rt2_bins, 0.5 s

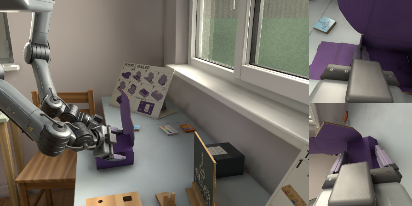R 345 -107 95, 49 73 -48, 15 -61 -78, 86. L 299 103 47, 83 19 -52, 22 -97 0, 6. Base. Camera 453 -1025 525, 2 96 -29, 100 -2 -1

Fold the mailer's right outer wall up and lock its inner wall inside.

0 127 131 128 135 129 126 21 128 128 128 128 128 128 255 128 128 128
